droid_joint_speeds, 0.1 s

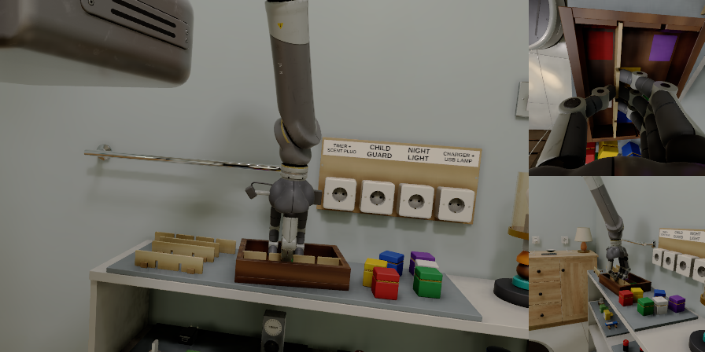R joints 3 66 2 87 -3 26 -36, 669 -1 65, 9 5 -99, 90 42 10, 0, tips 0 -12 175, 30 10 177, 0 10 178, -30 10 178. Torso joints 944. Camera -190 -338 323, 90 43 -9, 43 -90 7

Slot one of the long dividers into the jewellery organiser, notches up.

[0.00, 0.02, 0.00, -0.03, 0.00, 0.01, 0.00, 1.00, 0.000, -0.081, 0.035, 0.000, 0.046, 0.015, 0.000, 0.050, 0.020, 0.000, 0.050, 0.020, 0.000]
